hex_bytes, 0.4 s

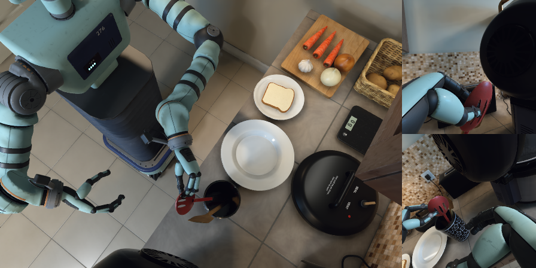R -218 675 86, 73 35 58, 43 42 -80, 58, tips 13 4 105, 18 74 106, 3 74 105. L -44 698 72, -19 59 -79, -74 44 51, 0, tips 14 -34 104, 18 -45 105, 6 -43 104. Camera 989, 0 95 31, 100 0 0

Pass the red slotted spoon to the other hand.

8387F08387CE7F17969408068A17EF7FF78B7F48017B7801B178004E18949778EBFEF800800800800800800800800800
